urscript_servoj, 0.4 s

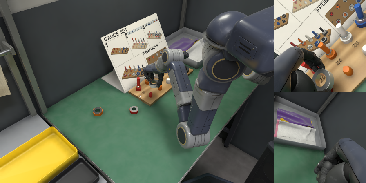R joints -11 37 40 122 -4 -113 -31, 450 -299 1091, 9 0 -100, 100 -4 9, 0, tips 21 44 80, 17 48 124, 6 43 74, -10 40 66, -22 39 60. L joints 60 8 -64 113 -5 -81 19, 456 221 932, 1 1 -100, -97 -22 -2, 40, tips 15 -19 124, 23 -73 125, 6 -75 125, -10 -42 56, -22 -42 51. Torso joints 664. Base. Camera -311 602 1602, 71 -27 -65, -36 -93 0
servoj([-0.1996, 0.6420, 0.7004, 2.1311, -0.0724, -1.9661, -0.5437]) # right
rq_move(255) # right
set_thumb([0.021, 0.044, 0.080]) # right
set_index([0.017, 0.048, 0.124]) # right
set_middle([0.006, 0.043, 0.074]) # right
set_ring([-0.010, 0.040, 0.066]) # right
set_little([-0.022, 0.039, 0.060]) # right
servoj([1.0405, 0.1354, -1.1194, 1.9802, -0.0885, -1.4090, 0.3234]) # left
rq_move(149) # left
set_thumb([0.015, -0.019, 0.124]) # left
set_index([0.023, -0.073, 0.125]) # left
set_middle([0.006, -0.075, 0.125]) # left
set_ring([-0.010, -0.042, 0.056]) # left
set_little([-0.022, -0.042, 0.051]) # left
set_torso([0.664])
set_base([0.000, 0.000, 0.0000])

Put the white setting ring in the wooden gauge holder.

servoj([-0.1981, 0.6438, 0.6998, 2.1326, -0.0728, -1.9693, -0.5446]) # right
set_thumb([0.021, 0.044, 0.081]) # right
set_index([0.017, 0.047, 0.124]) # right
set_little([-0.023, 0.039, 0.060]) # right
servoj([0.7159, 0.3865, -1.1170, 1.8280, 0.0182, -1.4166, 0.5534]) # left
rq_move(188) # left
set_thumb([0.018, -0.044, 0.118]) # left
set_index([0.022, -0.062, 0.122]) # left
set_middle([0.006, -0.063, 0.121]) # left
set_ring([-0.010, -0.041, 0.057]) # left
set_little([-0.021, -0.042, 0.051]) # left
set_base([0.000, 0.000, -0.0001])
